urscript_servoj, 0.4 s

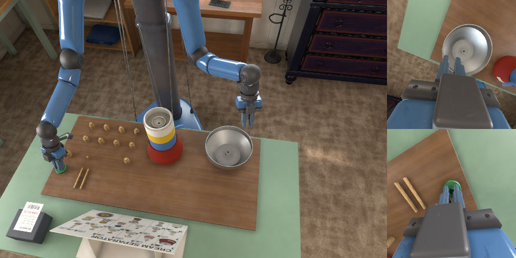R joints 8 27 46 -3 -56 8, 628 -304 39, 29 -8 -95, -26 -97 0, 12. L joints 50 6 111 12 -100 -32, 396 523 233, 34 8 -94, 24 -97 0, 17. Torso joints 784. Base. Camera 1067 453 1197, -53 -13 -84, -17 98 -4
servoj([0.1459, 0.4653, 0.8110, -0.0447, -0.9772, 0.1332]) # right
rq_move(221) # right
servoj([0.8759, 0.1091, 1.9328, 0.2093, -1.7499, -0.5619]) # left
rq_move(209) # left
set_torso([0.784])
set_base([0.000, 0.000, 0.0000])

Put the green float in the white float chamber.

servoj([0.1175, 0.3781, 1.0885, -0.0442, -1.1668, 0.1359]) # right
rq_move(255) # right
servoj([0.8778, 0.1090, 1.9328, 0.2106, -1.7501, -0.5633]) # left
set_base([0.000, 0.000, 0.0001])
